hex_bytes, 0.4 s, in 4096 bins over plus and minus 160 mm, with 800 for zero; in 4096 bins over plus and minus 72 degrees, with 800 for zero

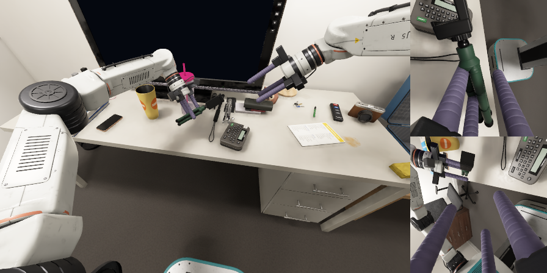R 179 283 490, -72 69 11, 60 53 60, 67. L -46 438 557, 49 76 -42, -10 -43 -90, 43. Camera 592, 0 72 70, 100 0 0

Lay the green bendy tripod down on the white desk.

8068008068008008006BB7BD7778598F07B969FB4B
